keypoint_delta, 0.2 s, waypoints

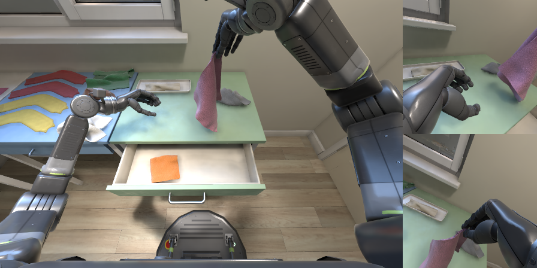R 51 204 447, -26 93 25, 0 -26 97, 0, tips 13 38 126, 24 48 125, 3 50 127, -12 47 122, -28 49 109. L -187 409 417, 77 63 -2, -17 18 -97, 41, tips 15 -19 125, 21 -75 126, 4 -75 125, -13 -75 122, -28 -77 110. Base. Head 0 48. Camera 1290, 0 82 58, 100 0 0

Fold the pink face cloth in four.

R500500500t504526490i496490496m501491495r500500500l500500500 L500500500501499504499501496t500500500i500500500m500500500r500500500l500500500 E499500
